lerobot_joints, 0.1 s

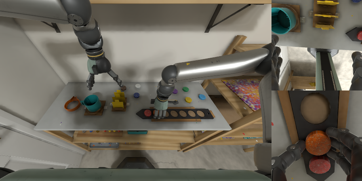R joints 109 32 -117 121 -68 6 -4, 437 -141 30, 0 0 -100, -100 0 0, 43, tips 0 -29 145, 23 25 146, 0 32 147, -23 25 146. L joints 144 29 -123 114 -69 41 -101, 462 151 255, 0 0 -100, 0 -100 0, 126, tips 0 76 145, 23 -74 147, 0 -74 147, -23 -74 147. Torso joints 702. Base. Camera 134 0 568, 68 0 -74, 0 -100 0
{"right_j1.pos": 108.7, "right_j2.pos": 32.4, "right_j3.pos": -116.7, "right_j4.pos": 120.8, "right_j5.pos": -67.9, "right_j6.pos": 5.5, "right_j7.pos": -4.5, "right_grip.pos": 34, "right_thumb_x.pos": 0.0, "right_thumb_y.pos": -29.0, "right_thumb_z.pos": 144.9, "right_index_x.pos": 23.0, "right_index_y.pos": 25.0, "right_index_z.pos": 145.8, "right_middle_x.pos": 0.0, "right_middle_y.pos": 32.1, "right_middle_z.pos": 146.7, "right_ring_x.pos": -23.0, "right_ring_y.pos": 25.3, "right_ring_z.pos": 146.2, "left_j1.pos": 144.4, "left_j2.pos": 28.8, "left_j3.pos": -122.8, "left_j4.pos": 113.8, "left_j5.pos": -68.5, "left_j6.pos": 41.0, "left_j7.pos": -100.9, "left_grip.pos": 100, "left_thumb_x.pos": 0.0, "left_thumb_y.pos": 75.7, "left_thumb_z.pos": 144.9, "left_index_x.pos": 23.0, "left_index_y.pos": -74.0, "left_index_z.pos": 146.6, "left_middle_x.pos": 0.0, "left_middle_y.pos": -74.0, "left_middle_z.pos": 146.6, "left_ring_x.pos": -23.0, "left_ring_y.pos": -74.0, "left_ring_z.pos": 146.6, "t1.pos": 702.4, "forward.pos": 0.0, "left.pos": 0.0, "turn_left.pos": 0.0}

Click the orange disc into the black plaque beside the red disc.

{"right_j1.pos": 108.9, "right_j2.pos": 32.4, "right_j3.pos": -116.5, "right_j4.pos": 120.9, "right_j5.pos": -68.0, "right_j6.pos": 5.6, "right_j7.pos": -4.4, "right_grip.pos": 36, "right_thumb_x.pos": 0.0, "right_thumb_y.pos": -29.9, "right_thumb_z.pos": 144.9, "right_index_x.pos": 23.0, "right_index_y.pos": 26.2, "right_index_z.pos": 145.8, "right_middle_x.pos": 0.0, "right_middle_y.pos": 33.0, "right_middle_z.pos": 146.7, "right_ring_x.pos": -23.0, "right_ring_y.pos": 27.3, "right_ring_z.pos": 146.1, "left_j1.pos": 144.4, "left_j2.pos": 28.9, "left_j3.pos": -122.8, "left_j4.pos": 113.9, "left_j5.pos": -68.6, "left_j6.pos": 41.0, "left_j7.pos": -100.9, "left_grip.pos": 100, "left_thumb_x.pos": 0.0, "left_thumb_y.pos": 75.7, "left_thumb_z.pos": 144.9, "left_index_x.pos": 23.0, "left_index_y.pos": -74.0, "left_index_z.pos": 146.6, "left_middle_x.pos": 0.0, "left_middle_y.pos": -74.0, "left_middle_z.pos": 146.6, "left_ring_x.pos": -23.0, "left_ring_y.pos": -74.0, "left_ring_z.pos": 146.6, "t1.pos": 702.3, "forward.pos": 0.1, "left.pos": 0.0, "turn_left.pos": 0.0}
